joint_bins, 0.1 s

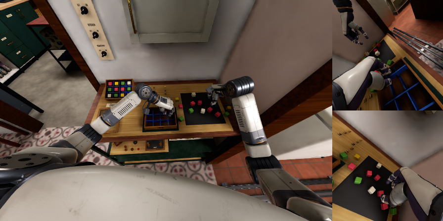R joints 32 19 -23 106 23 -90 15, 588 -155 154, 0 0 -100, 97 24 0, 21, tips 15 21 124, 16 72 125, 6 44 75, -10 40 66, -21 39 59. L joints 29 30 -37 101 68 -72 -42, 497 80 72, 6 -7 -100, -18 98 -8, 0, tips 15 -39 124, 24 -54 125, 7 -52 125, -10 -43 56, -22 -42 51. Torso joints 782. Base. Camera 121 14 643, 57 11 -81, 20 -98 0

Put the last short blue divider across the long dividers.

128 128 128 128 128 128 128 56 128 128 128 128 128 128 128 128 128 128 128 128 128 128 128 128 128 128 128 128 128 128 0 128 128 128 128 128 128 128 128 128 128 128 128 128 128 128 128 128 128 128
